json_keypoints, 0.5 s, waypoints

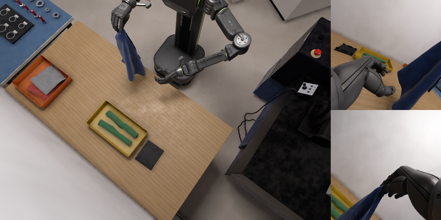R 619 -2 1305, 64 6 -77, 76 7 64, 0, tips 13 40 104, 19 45 106, 3 39 106, -11 38 102, -23 40 92. L 588 167 1010, 17 -93 -31, -98 -18 0, 36, tips 13 -15 104, 17 -63 105, 3 -64 105, -11 -64 102, -24 -66 92. Base. Camera 1012 503 2095, -24 -16 -96, -55 83 0
{"right": {"points": [542.3, -9.7, 1397.4, 611.3, -3.2, 1298.9, 626.6, -1.8, 1311.8], "thumb": [12.5, 40.0, 104.4], "index": [18.7, 45.1, 106.4], "middle": [2.8, 39.4, 106.1], "ring": [-10.6, 38.5, 102.3], "little": [-23.5, 39.6, 91.8]}, "left": {"points": [567.6, 279.0, 1047.9, 560.0, 161.9, 1010.2, 615.6, 171.8, 1010.3], "thumb": [12.8, -14.6, 104.4], "index": [17.4, -63.5, 104.8], "middle": [2.9, -63.7, 104.9], "ring": [-10.8, -64.2, 102.5], "little": [-23.5, -65.8, 91.7]}, "base": [0.0, 0.0, 0.000]}

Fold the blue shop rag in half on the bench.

{"right": {"points": [542.4, -9.7, 1397.3, 611.3, -3.2, 1298.8, 626.6, -1.8, 1311.6], "thumb": [18.8, 78.7, 79.0], "index": [15.2, 19.0, 93.1], "middle": [4.9, 27.9, 98.7], "ring": [-10.6, 38.4, 102.3], "little": [-23.6, 39.5, 91.8]}, "left": {"points": [567.6, 279.0, 1047.9, 559.9, 161.9, 1010.2, 615.6, 171.8, 1010.3], "thumb": [12.4, -15.4, 104.8], "index": [17.3, -63.7, 104.6], "ring": [-10.8, -64.3, 102.4], "little": [-23.5, -65.9, 91.7]}, "base": [-0.6, 0.4, 0.000]}
